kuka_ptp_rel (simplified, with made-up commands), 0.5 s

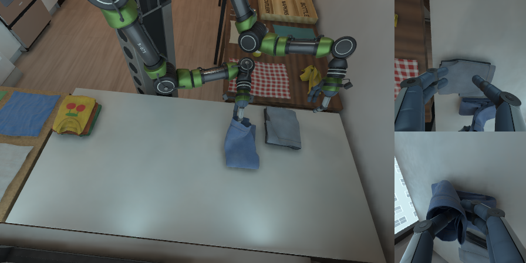R joints -51 10 87 -73 -107 -92, 466 -16 98, 31 -43 -85, -49 69 -53, 0, tips 0 -8 143, 12 9 145, -12 9 145. L joints 10 30 81 40 -88 123, 680 242 171, 5 -7 -100, 58 -81 9, 44, tips 0 31 145, 12 -30 146, -12 -30 146. Torso joints 647. Base. Camera 609 -499 838, -29 38 -88, 76 65 3

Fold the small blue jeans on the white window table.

R: PTP_REL {A1 -1.61, A2 0.84, A3 -6.01, A4 0.72, A5 -0.02, A6 5.44}
L: GRIP(43.5)
